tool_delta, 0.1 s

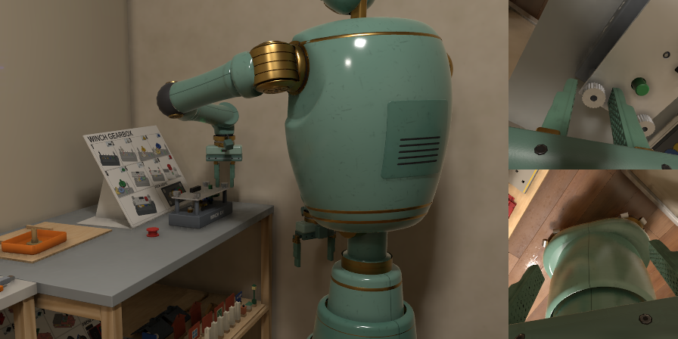R 181 519 1566, 0 100 0, 88 0 48, 110. L -94 301 1664, 0 100 0, -100 0 2, 34. Base. Camera 1202, 0 15 99, 100 0 0

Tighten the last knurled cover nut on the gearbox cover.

R500500500 L500500501500500477470 B500500500
